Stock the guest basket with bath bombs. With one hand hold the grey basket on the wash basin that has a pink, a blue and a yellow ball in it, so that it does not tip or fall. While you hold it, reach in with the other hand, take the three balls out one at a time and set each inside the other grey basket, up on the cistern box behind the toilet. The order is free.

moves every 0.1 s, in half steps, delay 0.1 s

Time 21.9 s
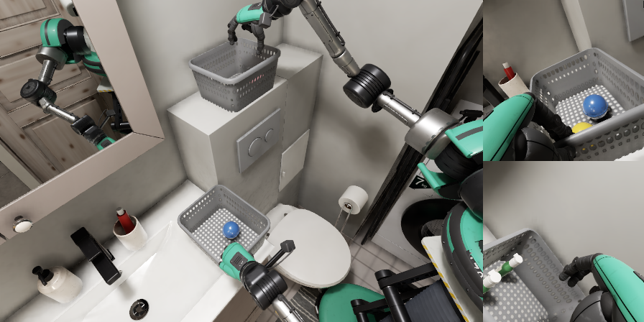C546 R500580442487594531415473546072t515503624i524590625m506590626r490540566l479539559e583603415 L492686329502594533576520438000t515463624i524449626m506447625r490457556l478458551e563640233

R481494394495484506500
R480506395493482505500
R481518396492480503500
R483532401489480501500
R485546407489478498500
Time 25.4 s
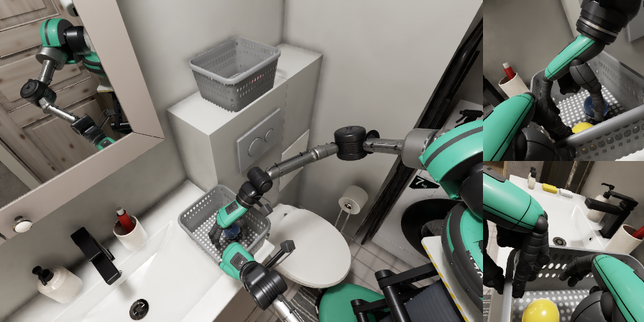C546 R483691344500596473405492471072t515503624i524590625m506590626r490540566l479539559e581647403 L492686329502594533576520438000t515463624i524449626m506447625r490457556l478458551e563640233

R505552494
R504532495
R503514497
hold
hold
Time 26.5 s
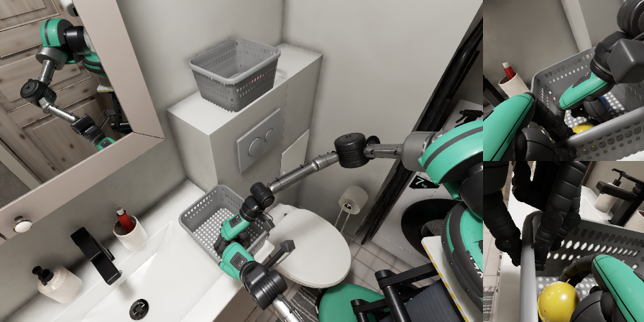C546 R484704342500596473405491471060t515509624i524585625m506585626r490540566l479539559e582652401 L492686329502594533576520438000t516464625i526451625m506448625r490457556l478458551e563640233

Rt500504500i500495500m500495500
Rt500499500i500499500m500495500
Rt501500500m500499500
Rt501507500i500498500m500498499
Rt501514499i500495500m500496499r500500497l500500497
Rt500516498i499493499m500494498
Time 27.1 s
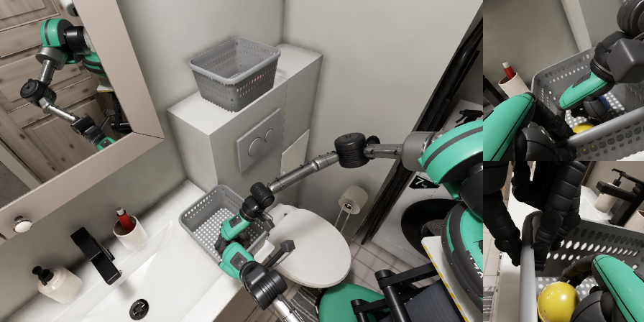C546 R484704342500596473405492471055t515511624i524582625m506580626r490540566l479539559e582652401 L492686329502594533576520438000t516464625i526451625m506448625r490457556l478458551e563640233

Ri499492499m500493498r500500497l501500497
Rt500515498i499491499m500492498r500500497l501501498
Rl501501498
Rr500500497l500500498
Rr500500497l500500498
hold
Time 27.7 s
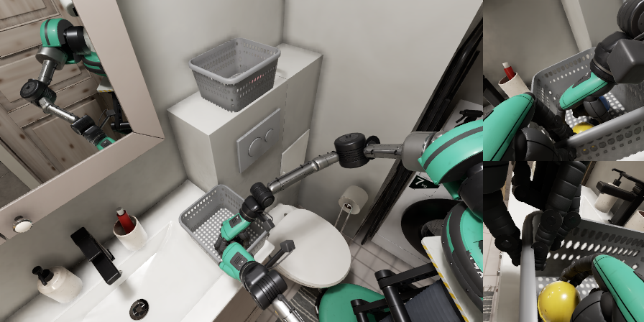C546 R484704342500596473405492471052t515513624i524581625m506580625r490540560l479540554e582652401 L492686329502594533576520438000t516464625i526451625m506448625r490457556l478458551e563640233

R499486502r500501498l500501498
R498464506e495482512
R495434509
R494408510r499501499l500501499
R491390513
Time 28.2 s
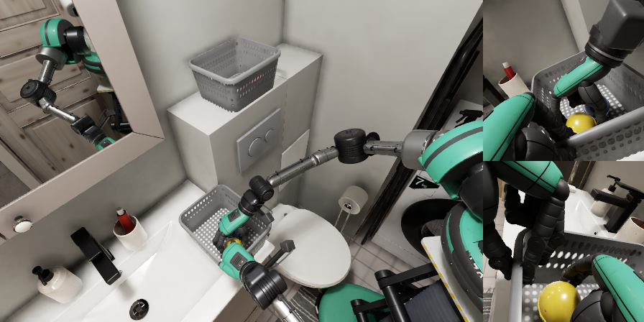C546 R483694343500596473405491471052t515513624i524581625m506580625r490541558l479541552e581649403 L492686329502594533576520438000t516464625i526451625m506448625r490457556l478458551e563640233

R493386515
R493388515r500501499
R493388515
R491388519500502500500
R492388522500506500500e485458505
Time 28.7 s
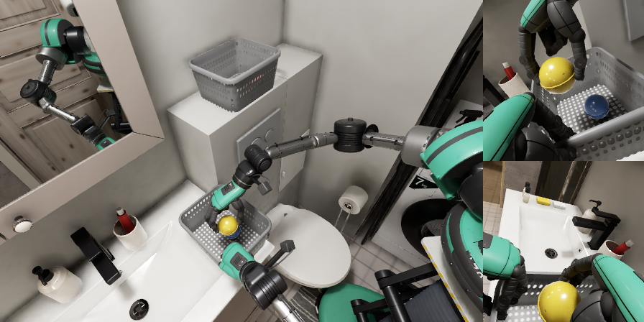C546 R481665347500596473405491471052t515513624i524581625m506580625r490542556l478542551e579640406 L492686329502594533576520438000t516464625i526451625m506448625r490457556l478458551e563640233

R493390526502508501500e485456505
R494390529502512501500
R495392533502516501500
R495392536503518503500
R497396540503522503500
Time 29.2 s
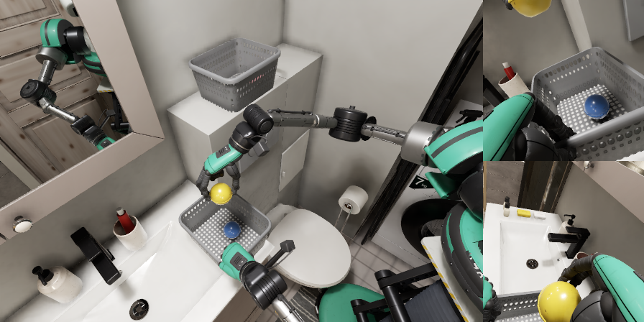C546 R480637355495596474402490481052t515513624i524581625m506580625r490542556l478542551e575629407 L492686329502594533576520438000t516464625i526451625m506448625r490457556l478458551e563640233

R497396543505526504500
R498398548505528504500
R498400551503532505500
R498404554505534507500
R500408555506536505500e495452496
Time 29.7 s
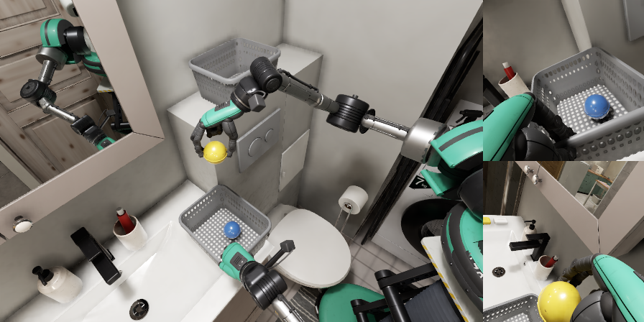C546 R479610367486597479401487506052t515513624i524581625m506580625r490542556l478542551e572619406 L492686329502594533576520438000t516464625i526451625m506448625r490457556l478458551e563640233

R501414559506538505500
R503416564506538505500
R505422568506538505500
R507428575506538505500
R507436583506538505500
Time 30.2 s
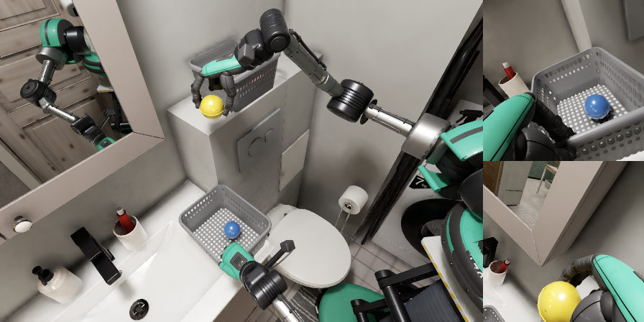C546 R479589385476597490410481539052t515513624i524581625m506580625r490542556l478542551e570607404 L492686329502594533576520438000t516464625i526451625m506448625r490457556l478458551e563640233

R512442590505536507500
R515450595505534507500
R519462604506532505500
R520474605506530505500 Lt503481493
R522486606505528504500e521488518
